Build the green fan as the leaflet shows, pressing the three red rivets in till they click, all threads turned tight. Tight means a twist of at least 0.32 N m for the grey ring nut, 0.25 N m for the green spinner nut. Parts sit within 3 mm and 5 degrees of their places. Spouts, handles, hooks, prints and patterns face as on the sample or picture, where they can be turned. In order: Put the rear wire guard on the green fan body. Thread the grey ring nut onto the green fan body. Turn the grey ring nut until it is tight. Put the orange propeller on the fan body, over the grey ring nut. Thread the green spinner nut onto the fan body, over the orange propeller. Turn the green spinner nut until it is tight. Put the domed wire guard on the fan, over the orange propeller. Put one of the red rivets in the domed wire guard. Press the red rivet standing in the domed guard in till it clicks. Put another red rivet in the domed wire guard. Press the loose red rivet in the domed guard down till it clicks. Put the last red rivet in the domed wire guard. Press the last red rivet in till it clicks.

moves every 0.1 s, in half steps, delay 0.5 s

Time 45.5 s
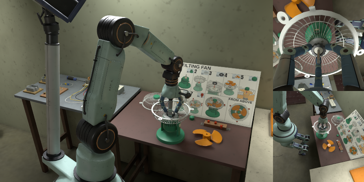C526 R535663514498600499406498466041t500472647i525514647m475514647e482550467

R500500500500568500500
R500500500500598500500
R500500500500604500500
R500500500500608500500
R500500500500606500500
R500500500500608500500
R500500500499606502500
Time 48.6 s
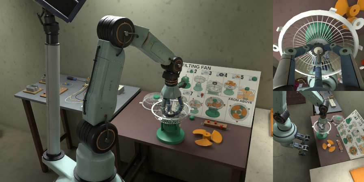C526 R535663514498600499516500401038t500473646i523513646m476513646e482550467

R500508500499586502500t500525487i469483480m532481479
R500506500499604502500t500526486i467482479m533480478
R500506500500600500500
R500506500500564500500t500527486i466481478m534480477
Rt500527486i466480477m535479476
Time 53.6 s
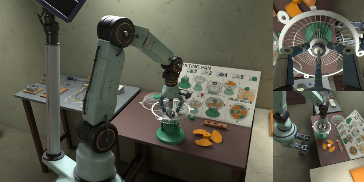C526 R535663514498600499407498462055t500465646i531517647m469518647e482550466

Rt500504500i496498500m500499500
Rt500513496i485492494m516491494
Rt500525489i470483483m531482482
Rt500531482i463479472m538478472
Rt500525487i469482480m532482479
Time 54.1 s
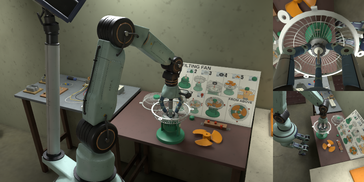C526 R535663514498600499407498463046t500469647i527516647m473516647e482550467

R500506500t500518492i477487487m524486487
R500514500i477487487m524487486
R500518500500524500500t500516492i476487486m525486485
R500518500500568500500i475486485m526486485
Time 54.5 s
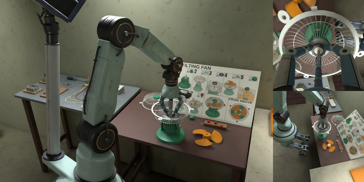C526 R535663514498600499407498463038t500474646i523513646m476514646e482550467

R500518500499598502500i476487486m525486485
R502518501499608502500
R502518501499584502500t500515493i477487487m524487486
R500518500500542500500
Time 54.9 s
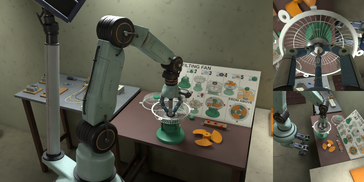C526 R535662514498600499407498463029t500479644i520511644m479511645e481549466

hold
hold
R500518500499546502500
R500518500499592502500
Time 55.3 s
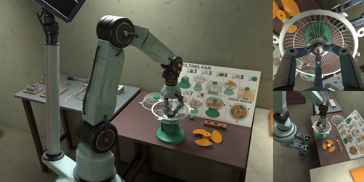C526 R535662514498600500403498525029t500479644i520511644m479511645e481550466

R500518500499606502500
R499518497499600502500
R499518497499562502500
R499518497499524502500
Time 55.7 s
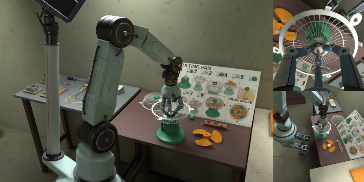C526 R535662514499600500409499542029t500479644i520511644m479511645e481549466

hold
hold
hold
hold
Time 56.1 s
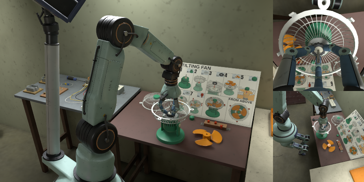C526 R535662514499600500460500591029t500479644i521511644m480512645e481549466

R499518497499546502500
R499518497499590502500
R497518496497606501500
R495518497497602501500
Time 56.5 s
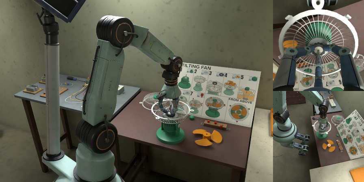C526 R535662514498600500469500595029t500479644i520511645m480512645e481549466

R494518499499568502500t500515493i473488486
R493518501500528500500t500516492i471489485m521483485
hold
hold
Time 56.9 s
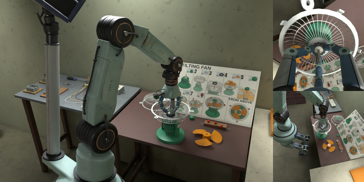C526 R535662514499600500502500600030t500480643i523511645m481513645e481549466

R496518500
hold
R496518500499518502500
R496518498499548502500
